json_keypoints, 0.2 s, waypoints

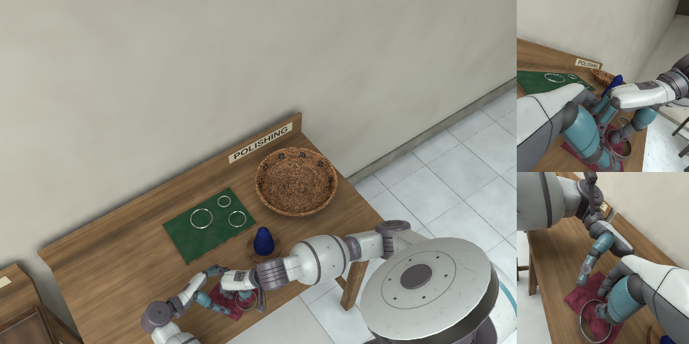R 554 137 27, 3 2 -100, 85 52 3, 17, tips 21 39 153, 30 77 155, 6 77 155. L 576 157 46, -52 -66 -53, -74 67 -11, 104, tips 22 4 153, 30 -120 155, 6 -121 155. Base. Camera -5 421 1619, 46 -34 -82, -63 -78 -4
{"right": {"points": [551.2, 134.6, 146.9, 538.3, 127.5, 26.3, 570.2, 147.1, 27.6], "thumb": [21.5, 39.1, 153.2], "index": [29.8, 76.7, 154.6], "middle": [5.8, 77.2, 154.5]}, "left": {"points": [639.0, 236.4, 110.6, 530.4, 198.4, 39.7, 622.0, 115.3, 53.0], "thumb": [21.5, 4.2, 153.3], "index": [29.9, -120.4, 154.8], "middle": [5.6, -120.8, 154.6]}, "base": [0.0, 0.0, 0.000]}

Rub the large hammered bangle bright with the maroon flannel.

{"right": {"points": [550.1, 134.9, 138.8, 537.8, 128.1, 18.3, 569.0, 147.3, 19.6], "thumb": [21.6, 39.0, 153.2], "index": [29.8, 76.0, 154.7], "middle": [5.8, 76.4, 154.5]}, "left": {"points": [638.9, 236.6, 110.1, 530.2, 198.0, 39.3, 622.6, 115.0, 53.0], "index": [29.6, -120.8, 154.7], "middle": [5.6, -120.5, 154.6]}, "base": [0.0, 0.3, 0.000]}
